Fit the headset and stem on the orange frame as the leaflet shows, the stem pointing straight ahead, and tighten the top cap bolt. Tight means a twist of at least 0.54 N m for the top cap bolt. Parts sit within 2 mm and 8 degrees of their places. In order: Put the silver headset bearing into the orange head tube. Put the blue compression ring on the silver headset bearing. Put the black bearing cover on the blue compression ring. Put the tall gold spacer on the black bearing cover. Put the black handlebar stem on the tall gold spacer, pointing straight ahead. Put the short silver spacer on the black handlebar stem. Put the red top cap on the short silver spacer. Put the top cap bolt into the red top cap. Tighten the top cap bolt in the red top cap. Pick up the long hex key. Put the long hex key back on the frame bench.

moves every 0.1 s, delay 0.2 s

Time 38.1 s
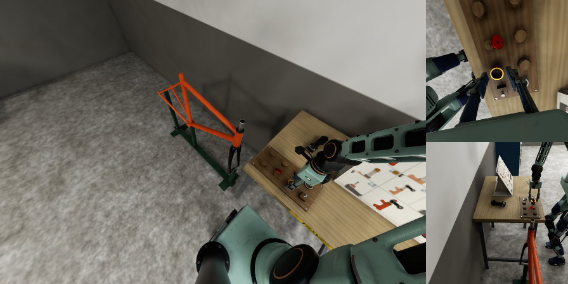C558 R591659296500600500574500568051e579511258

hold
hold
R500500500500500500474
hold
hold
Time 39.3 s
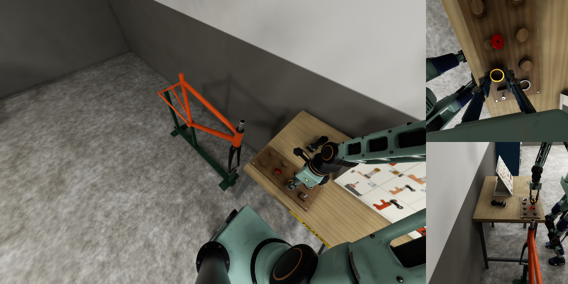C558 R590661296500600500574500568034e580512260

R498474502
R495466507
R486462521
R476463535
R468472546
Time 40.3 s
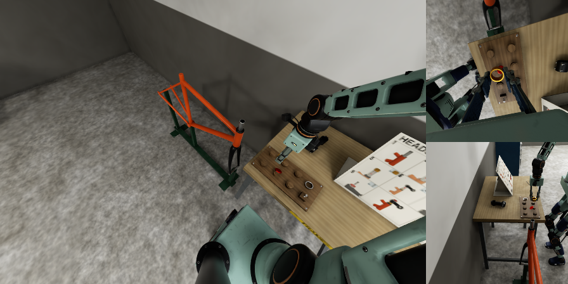C558 R573637321500600499574500568034e567506258

R463486552
R464486551
R464486552
R466488550
R470495544
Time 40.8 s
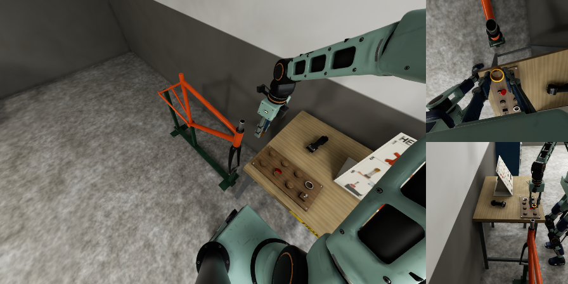C558 R554629350500600499574500568034e564514276

R477504534
R486513521
R494519509
R499516503
R500509500
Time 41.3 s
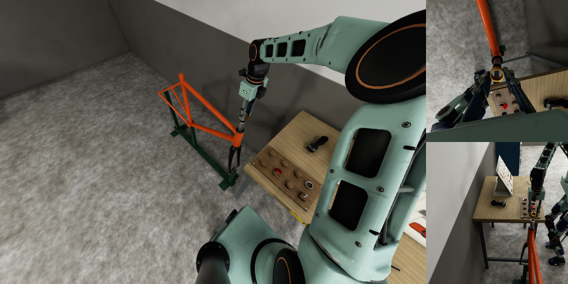C558 R539628370500600499574500567034e558526291

R500503500
R500501499
hold
hold
hold
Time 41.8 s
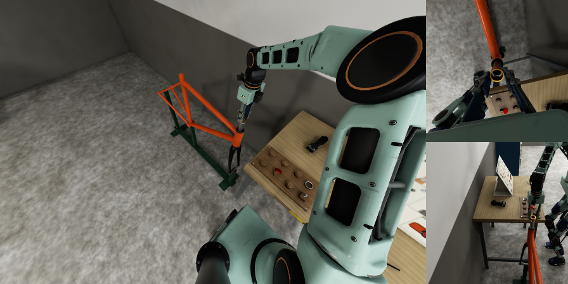C558 R539633371500600500574500568034e558527293

R500501500
R500504500
R501505500
R500505500
R500505500
R500505500
R500504500
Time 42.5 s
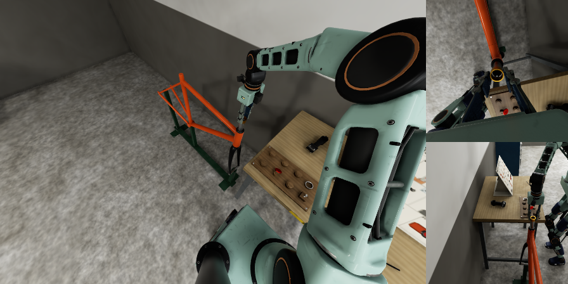C558 R539635371500600500574500568034e559528293

hold
hold
hold
R500509499
R500519499
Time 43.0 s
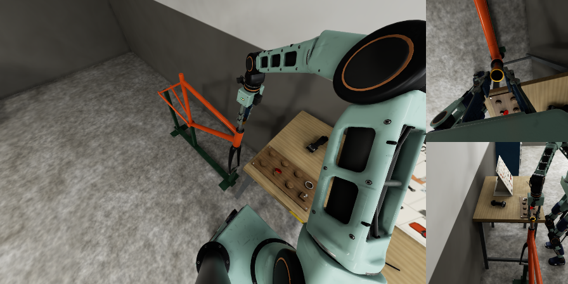C558 R539636371500600500574500568034e559529294

R500525499
R500524499
R500521499
R500519499
R500514499
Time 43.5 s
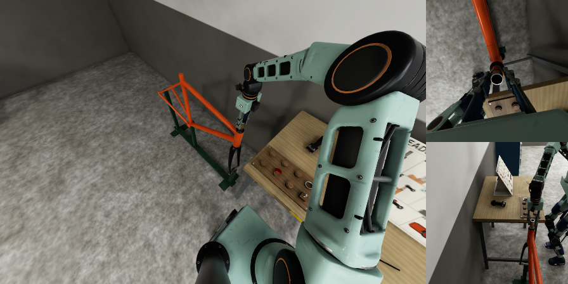C558 R539646371500600500574500568034e559532297

R500507499
R500503499
hold
hold
hold
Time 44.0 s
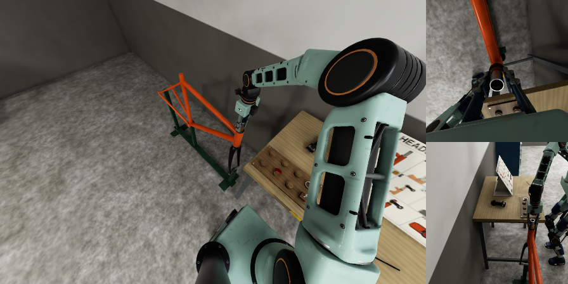C558 R539651371500600500574500568034e559535299

R500500499500500500513
hold
R500500500
hold
hold
hold
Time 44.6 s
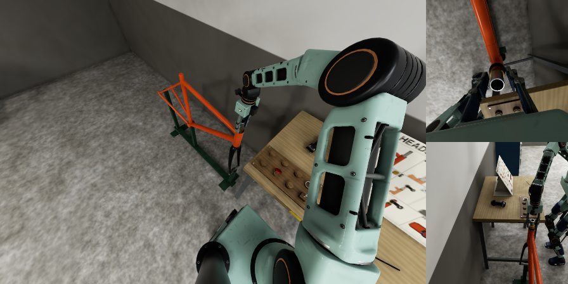C558 R539651371500600500574500568047e559535299

R500493500
R500485500
R501473500
R502463500500500500496
R505451500499496500500
R510441499499492500500
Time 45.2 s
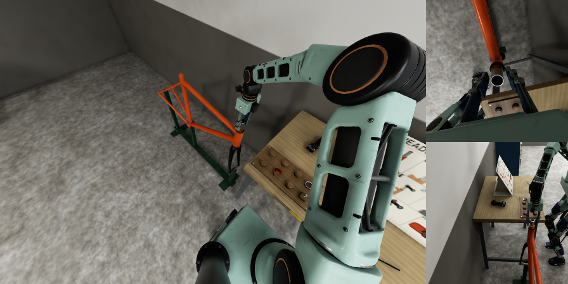C558 R539645371500600500574500568047e559532297

R519441497500487500500
R529446494500483500500
R543458493500481500500
R554471491499480500500
R560488490499481500500
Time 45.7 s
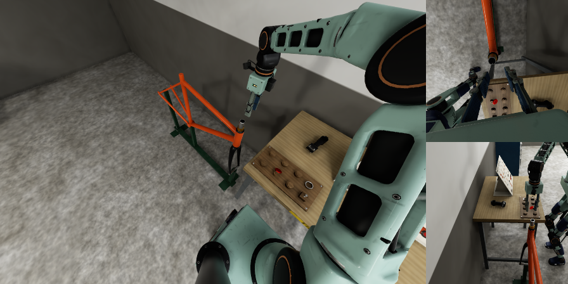C558 R547616369500600501560499580043e562521286

R563501490500481500500
R562513490500481500500
R562520489500481500500e533511493
R560524490500481500500
R559525490500481500500
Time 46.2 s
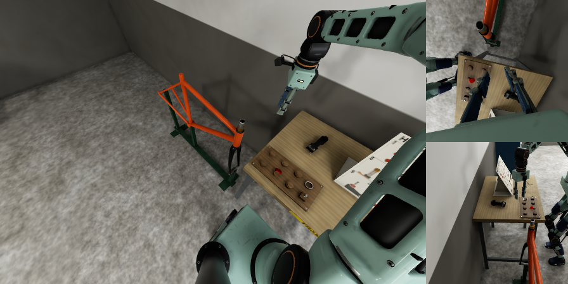C558 R579611364500600500528500596043e576520279

R559526490500481499500
R559527490501481499500
R558527491501481499500
R557527491500481499500
R558527490500481500500
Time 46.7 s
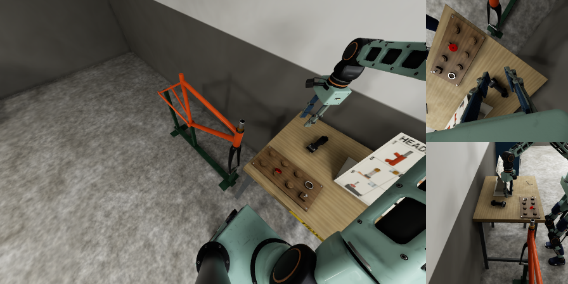C558 R611624358499600500493500600043e593530276

R557527490501481500500
R547529491501480499500
R532530495500481499500
R517527498500485499500
R508523499501489499500
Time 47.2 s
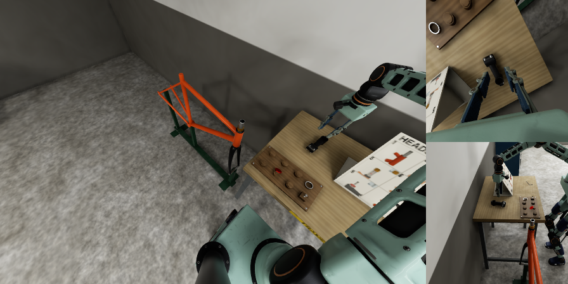C558 R640639353499600500458500591043e607546275

R502515500
R500509500
R499504500500500499500
hold
hold
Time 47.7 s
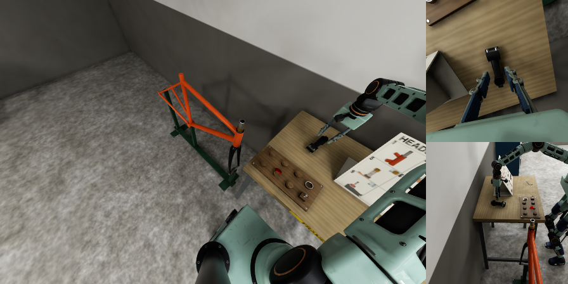C558 R645650352499600500444500583043e611553276

hold
hold
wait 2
R502513500500501500500
R504526500500503500500
R503533500
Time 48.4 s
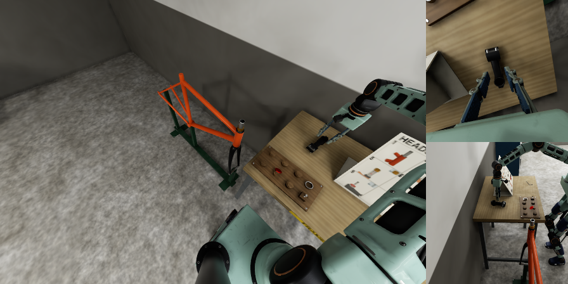C558 R645650352500600500444500583043e611552276

R501532501500501500500
R500523500
R500511500
hold
R500500500
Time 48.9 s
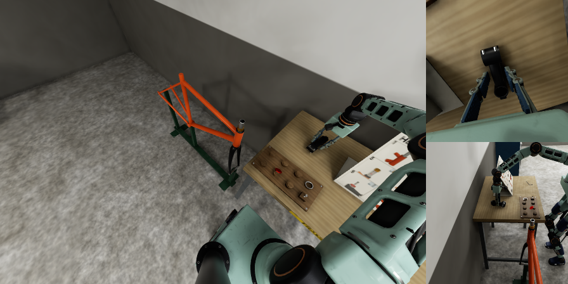C558 R646665352500600500446500584043e612561279

R501500500
R501500500500500500474
hold
hold
hold
hold
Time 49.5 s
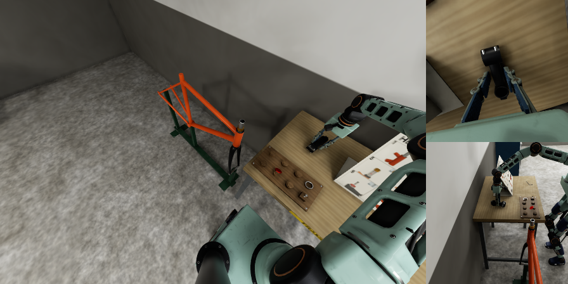C558 R646665352500600500446500584033e612561279

hold
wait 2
R500493500
R499485500
R497474500
R494469500500501500500
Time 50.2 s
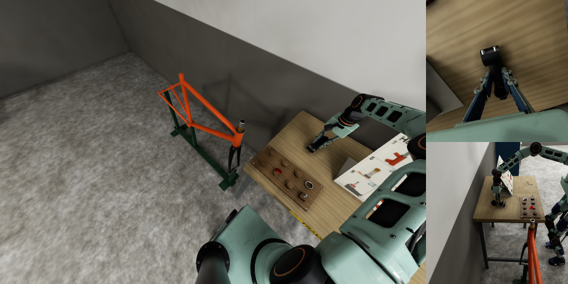C558 R646665352500600500446500584026e612560279

R489467501500509500500
R482471502499519501500
R475477503499530501500
R471483503499538500500e485477501
R468487504500542500500
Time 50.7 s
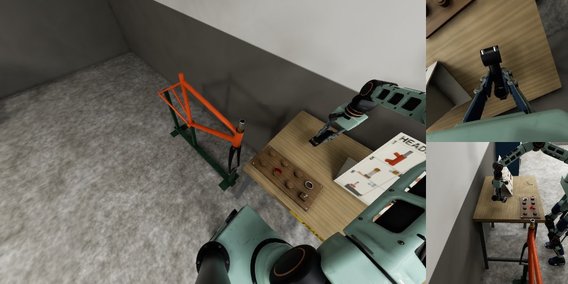C558 R641650353500600500459500591026e609550277

R467489504500544500500
R466490504499543500500
R466490503499543500500
R466491503500544501500
R467491503500544501500
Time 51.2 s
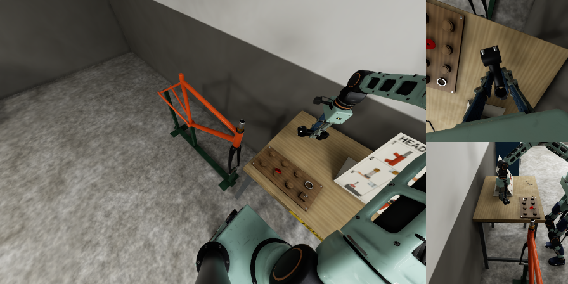C558 R624643355500600500533500594026e598538278

R467491503499543500500
R466490504499543500500
R466490504499543500500
R467491503499543501500
R466491503500543501500
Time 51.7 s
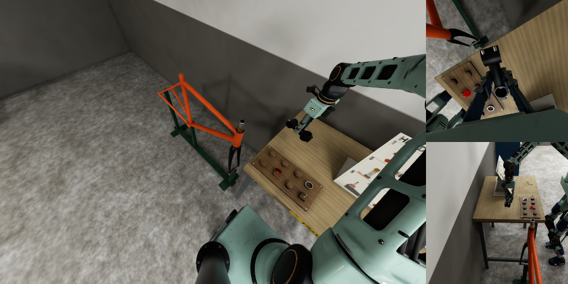C558 R606638357500600500591500541026e584528281

R467490504500543500500
R467490504499543500500
R466491504499543500500
R466492503500543500500
R466490503500543500500
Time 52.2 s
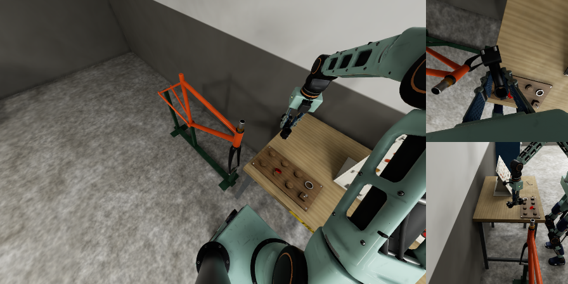C558 R588633359500600500593500463026e570522283

R467490504500544500500
R467491504499543500500
R466491503499543500500
R466491503500543500500
R467491504500543500500
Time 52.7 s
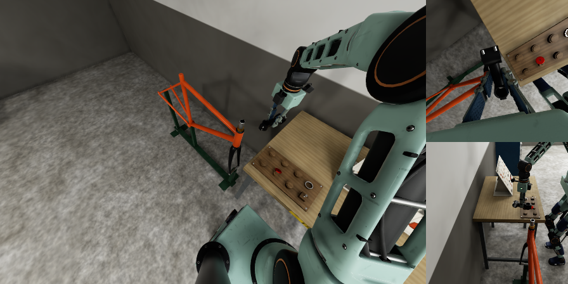C558 R570628361500600500537500407026e556518284

R467492504500544500500
R468498504500543500500
R470505503500542500500
R480513502500534500500
R490518501500525500500
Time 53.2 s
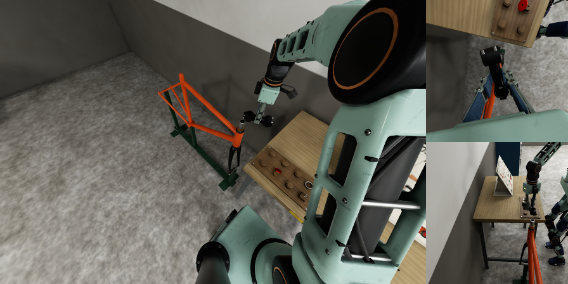C558 R552625363500600500459500409026e543517284

R498515500500514500500
R500509499
R500503500
R500501500
hold
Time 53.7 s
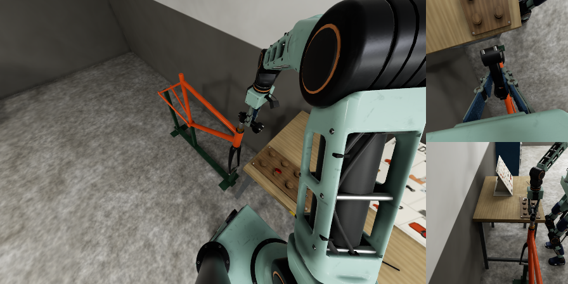C558 R546632363500600500427500432026e538520287

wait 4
R500500500
R500502499499501499500
R500504499
R500505499499501499500
R500506500
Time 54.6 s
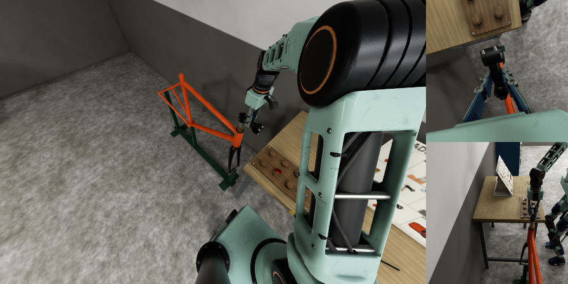C558 R546633363501600499427500432026e537520287

R500506500
R500506500
R500505499
R500504500
R501505500
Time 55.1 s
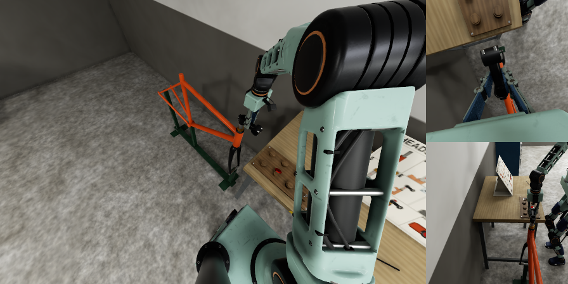C558 R546636363501600499426500432026e537522289

R501505500
R500505499
R500505499
R500506499
R501506500
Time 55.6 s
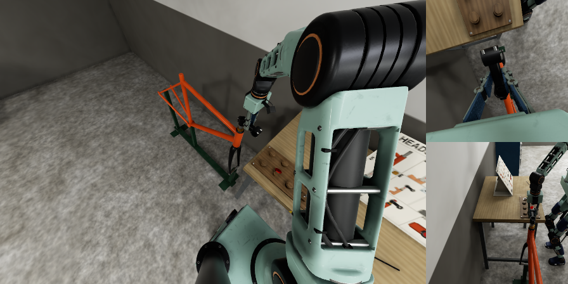C558 R546639363501600499426500432026e537523290

R501505500
R501505499
R501505499
R500506499
R500506499
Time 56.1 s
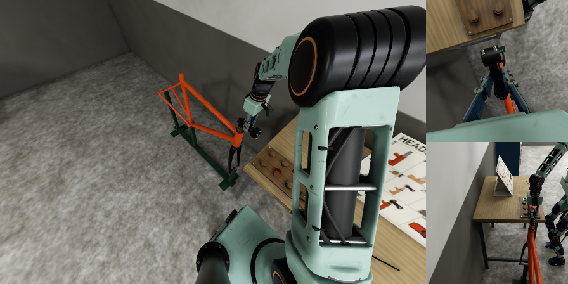C558 R546642363501600499426500432026e537524291

R501505499
R501505499
R501504499
hold
hold
